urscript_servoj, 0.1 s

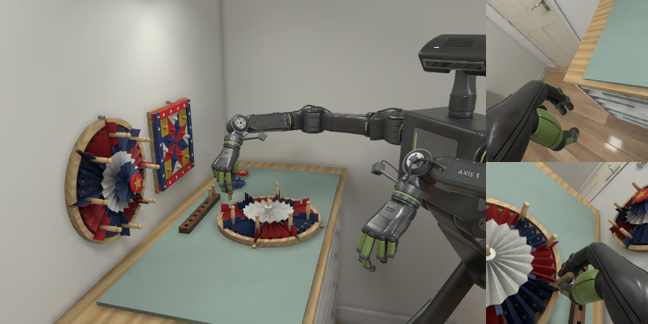R joints 84 60 -80 65 111 -66 -47, 572 -388 966, 0 0 -100, 68 74 0, 3, tips 15 39 124, 24 58 125, 6 57 125, -10 43 56, -22 42 51. L joints 109 60 -102 135 62 -86 91, 419 220 1007, 1 1 -100, -97 -25 -1, 30, tips 15 -24 124, 24 -69 126, 6 -69 125, -10 -40 66, -22 -39 59. Torso joints 404. Base. Camera 926 898 1511, -28 -90 -32, -95 31 -3
servoj([1.4677, 1.0400, -1.3963, 1.1415, 1.9443, -1.1523, -0.8195]) # right
rq_move(247) # right
set_thumb([0.015, 0.039, 0.124]) # right
set_index([0.024, 0.058, 0.125]) # right
set_middle([0.006, 0.057, 0.125]) # right
set_ring([-0.010, 0.043, 0.056]) # right
set_little([-0.022, 0.042, 0.051]) # right
servoj([1.8979, 1.0406, -1.7770, 2.3489, 1.0830, -1.5086, 1.5828]) # left
rq_move(176) # left
set_thumb([0.015, -0.024, 0.124]) # left
set_index([0.024, -0.069, 0.126]) # left
set_middle([0.006, -0.069, 0.125]) # left
set_ring([-0.010, -0.040, 0.066]) # left
set_little([-0.022, -0.039, 0.059]) # left
set_torso([0.404])
set_base([0.000, 0.000, 0.0000])

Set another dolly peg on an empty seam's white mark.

servoj([1.4594, 1.0022, -1.3693, 1.0718, 1.9892, -1.2394, -0.9718]) # right
rq_move(255) # right
set_thumb([0.016, 0.051, 0.120]) # right
set_index([0.022, 0.050, 0.123]) # right
set_middle([0.006, 0.052, 0.123]) # right
set_little([-0.021, 0.041, 0.051]) # right
servoj([1.8981, 1.0408, -1.7770, 2.3499, 1.0831, -1.5090, 1.5834]) # left
rq_move(175) # left
set_thumb([0.015, -0.025, 0.124]) # left
set_ring([-0.010, -0.040, 0.065]) # left
set_little([-0.021, -0.039, 0.059]) # left
set_base([0.000, 0.000, 0.0002])
